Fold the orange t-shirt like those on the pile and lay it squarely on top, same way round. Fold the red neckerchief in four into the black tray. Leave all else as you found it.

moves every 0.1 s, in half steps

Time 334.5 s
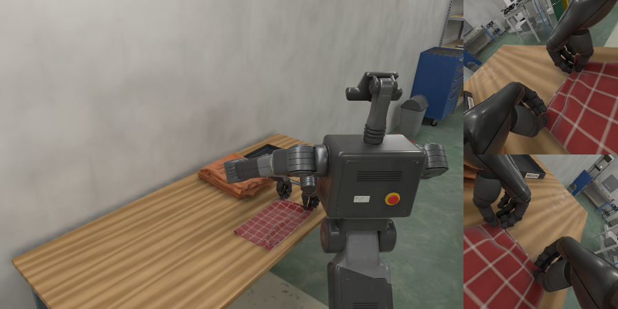C525 R594744617499600500544500590004t516538623i521557625m504557625r487553622l473554609e662693587 L569743639504599490406500466005t516461623i521441625m504442624r487446621l473444609e508673574

Rt502519493i500488496m500494498 L496506496t502482493i499512496m500506498
R502506498t504530485i499482492m501490496 Lt504470485i499518493m501509497
Rt504531483i499481491r500499500l500499500 Lt504471484i499517492m501509496
R504506498t504531483m501489495r500498500 Li499518492r500501500
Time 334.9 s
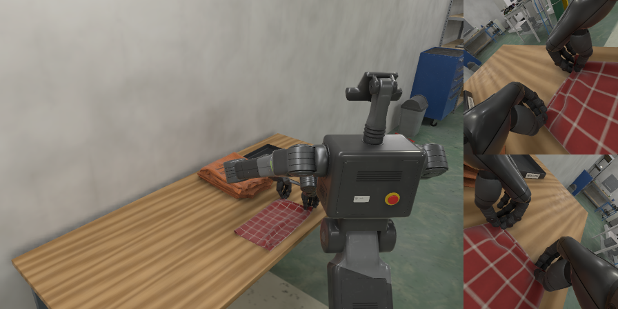C525 R593744617499600500544500590000t515541622i517556625m504556625r487553622l472554609e662693587 L569743639504599490406500466000t516457622i521443625m504444624r487446621l472445609e508673574

Ri501480491 Lt504471484i499519492l500501500
Rt505531483l500499500 Lm500510497r500502500
R504506496l500499500
Ri501479491m500489495r500499499 Lm500509497r500502500l500502500
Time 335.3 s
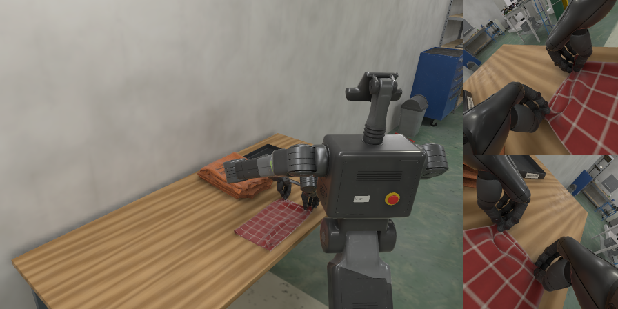C525 R594744616499600500544500590000t516541622i520557625m504556625r487551622l472553609e662693587 L569743639504599490406500466000t517447618i528450623m504447623r487448621l472446609e508673574

Rl500499500 L496506498i492512495r500502500l500502500
Ll500502500
R506506496t505532483i503478491m501489495r500499500 Lt503484490i493513494
Li496517492m501508497r500501500l500501500
